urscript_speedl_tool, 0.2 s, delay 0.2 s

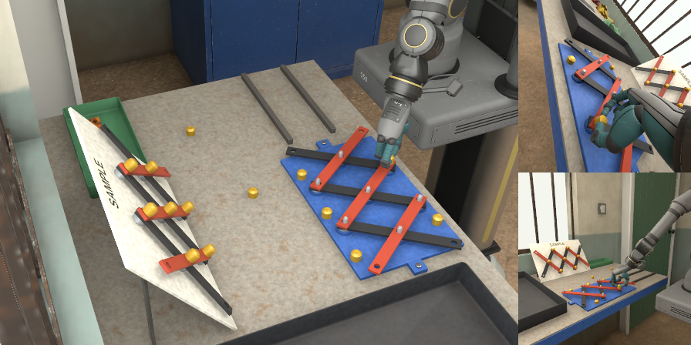R 239 799 938, 0 100 0, -53 0 -85, 6, tips 16 26 90, 18 49 92, 5 38 53. Base. Camera 830, 1 66 75, 100 -2 0

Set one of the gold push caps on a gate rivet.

speedl(in_tool([0.000, 0.000, 0.000, 0.00, 0.00, 0.00]), a=5)
rq_move(226)
set_thumb([0.002, -0.013, 0.001])
set_index([0.001, 0.013, 0.002])
set_middle([0.000, 0.000, 0.000])
set_base([0.000, 0.000, 0.00])
